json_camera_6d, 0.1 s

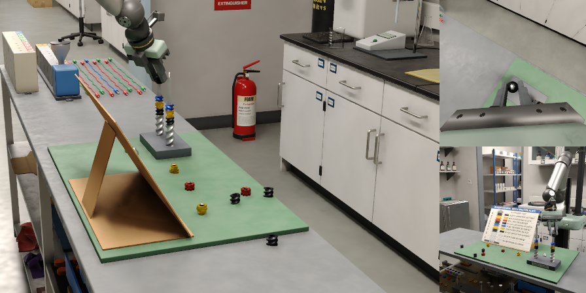R -169 -193 2000, 27 66 70, 85 17 -50, 22. Base. Camera 661, 1 -95 -32
{"arm": {"position": [-0.169, -0.193, 2.000], "rotation": [0.450, -0.728, 0.517, 0.850, 0.172, -0.498], "gripper": 0.022}, "base": [0.000, 0.000, 0.000]}

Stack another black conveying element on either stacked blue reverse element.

{"arm": {"position": [-0.170, -0.169, 2.008], "rotation": [0.451, -0.727, 0.518, 0.850, 0.172, -0.498], "gripper": 0.000}, "base": [0.000, 0.000, 0.000]}
